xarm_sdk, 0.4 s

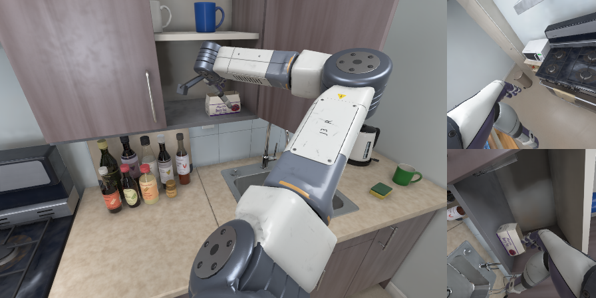R 221 -817 536, -34 -49 -80, 58 -78 24, 90, tips 15 -6 124, 21 99 126, 4 99 125, -13 100 121, -27 98 105. L 585 220 688, 0 0 -100, -100 0 0, 96, tips 15 12 123, 21 -106 124, 4 -106 125, -13 -107 122, -28 -104 102. Base. Head -78 30. Camera 68 -88 755, 18 -85 -50, -98 -20 0
right.set_servo_cartesian([221.3, -816.9, 536.2, 163.6, 33.1, 27.2])
right.set_gripper_position(799)
right.move_thumb(14.9, -6.1, 124.2)
right.move_index(21.0, 99.0, 125.8)
right.move_middle(3.8, 99.2, 125.2)
right.move_ring(-12.7, 100.1, 121.4)
right.move_little(-27.4, 98.4, 105.5)
left.set_servo_cartesian([585.2, 219.8, 688.3, 180.0, -0.1, -90.0])
left.set_gripper_position(850)
left.move_thumb(15.1, 12.0, 123.1)
left.move_index(21.1, -105.7, 124.2)
left.move_middle(4.0, -106.2, 125.3)
left.move_ring(-12.5, -106.9, 121.5)
left.move_little(-28.1, -104.4, 102.2)
base.move(0.0, 0.0, 0.0)
head.move(-78.4, 29.8)

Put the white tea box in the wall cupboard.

right.set_servo_cartesian([217.3, -803.2, 536.7, 164.2, 33.1, 27.4])
right.move_thumb(14.6, -6.6, 124.5)
right.move_middle(3.7, 99.6, 125.9)
right.move_ring(-12.6, 100.2, 121.4)
right.move_little(-27.6, 99.8, 105.2)
left.set_servo_cartesian([585.3, 219.0, 688.3, 180.0, 0.0, -90.0])
base.move(0.0, 0.1, 0.0)
